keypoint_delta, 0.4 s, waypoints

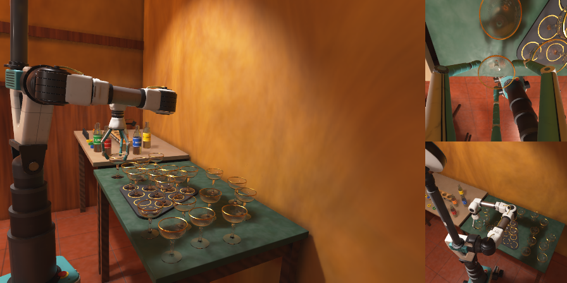R -458 399 1387, -1 100 0, 1 0 -100, 82, tips 0 -47 199, 42 24 199, -40 24 199. Base. Camera 534, 1 20 98, 100 -7 0

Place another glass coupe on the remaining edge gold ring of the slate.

R540357445501500484502499515t500510499i486492498m514492498 B500500500
